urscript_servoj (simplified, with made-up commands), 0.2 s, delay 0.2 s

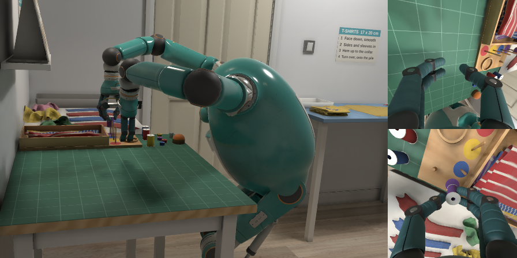R joints 136 50 -97 91 111 -78 16, 533 -55 84, 0 0 -100, 64 76 0, 18, tips 0 -18 145, 12 16 147, -12 18 147. L joints 69 100 -29 128 -69 69 -20, 427 237 90, 14 -38 -92, 30 -86 40, 26, tips 0 22 145, 12 -21 146, -12 -21 146. Torso joints 349. Base. Camera 207 1540 412, 0 -98 -22, -100 -1 6
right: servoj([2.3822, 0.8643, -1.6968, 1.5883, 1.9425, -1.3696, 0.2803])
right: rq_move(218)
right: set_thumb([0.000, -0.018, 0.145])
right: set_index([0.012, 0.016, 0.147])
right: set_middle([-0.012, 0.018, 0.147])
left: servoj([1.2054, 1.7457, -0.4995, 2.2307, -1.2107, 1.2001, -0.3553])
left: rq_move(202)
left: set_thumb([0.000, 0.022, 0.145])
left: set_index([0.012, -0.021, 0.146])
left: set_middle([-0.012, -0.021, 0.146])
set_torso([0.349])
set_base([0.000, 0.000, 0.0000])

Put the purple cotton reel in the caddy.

right: servoj([2.3722, 0.8571, -1.7266, 1.5980, 1.9332, -1.3302, 0.2851])
right: rq_move(248)
right: set_thumb([0.000, -0.009, 0.142])
right: set_index([0.012, 0.009, 0.144])
right: set_middle([-0.012, 0.011, 0.145])
left: servoj([1.2061, 1.7452, -0.4995, 2.2305, -1.2107, 1.2012, -0.3548])
left: rq_move(201)
left: set_middle([-0.012, -0.020, 0.146])
set_base([0.000, 0.000, 0.0001])
